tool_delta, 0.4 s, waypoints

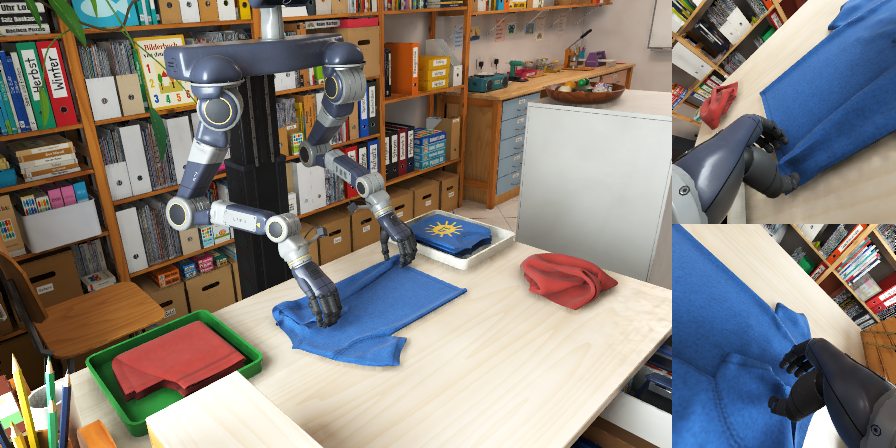R -64 688 1081, -2 100 1, 71 2 -71, 46, tips 15 16 124, 21 77 125, 4 77 125, -12 77 122, -28 79 109. L 141 693 1372, 0 100 -1, -66 0 76, 46, tips 15 -16 124, 21 -77 125, 4 -77 125, -13 -78 121, -27 -79 110. Base. Camera 717, -2 38 92, 100 5 0

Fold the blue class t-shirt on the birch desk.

R499516497498500501501t500500500i500500500m500499500r500500500l500500500 L500484497500500500499t500500500i500500500m500501500r500500500l500500500 B500500500
